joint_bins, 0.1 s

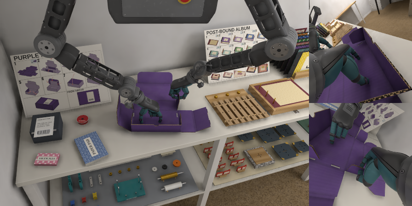R joints -22 41 -48 101 -139 24 134, 144 -120 44, 1 0 -100, 25 97 0, 0, tips 17 35 106, 20 49 107, 6 46 71, -10 40 61. L joints 3 35 -95 93 -4 -21 8, 19 21 16, -1 0 -100, 0 100 0, 49, tips 17 -3 124, 15 -91 125, 7 -43 74, -10 -40 66. Torso joints 763. Base. Camera -860 83 908, 75 -6 -66, -6 -100 3

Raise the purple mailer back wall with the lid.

121 127 131 132 115 126 134 0 128 128 128 128 128 128 128 128 128 128 128 128 128 128 128 128 128 128 128 90 128 128 128 128 128 128 128 128 128 128 128 128 128 128 128 128
